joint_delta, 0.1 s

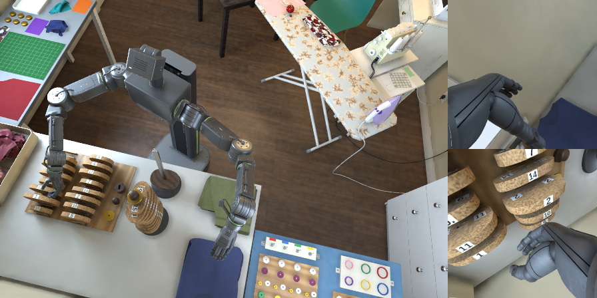R joints 84 36 -92 79 57 -52 -70, 704 -201 207, 80 -43 -42, 3 72 -69, 27, tips 12 20 104, 17 59 106, 3 59 106, -11 60 103, -23 61 92. L joints 144 78 -120 59 103 -68 -19, 504 629 450, 21 1 -98, -98 -5 -21, 81, tips 13 10 103, 18 -89 104, 3 -90 105, -11 -90 102, -24 -88 86. Torso joints 760. Base. Camera 643 628 1569, -40 -16 -90, -52 85 8

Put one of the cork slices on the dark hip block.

R476486524482439500644501t500500500i500500500m500500500r500500500l500500500 B500500500
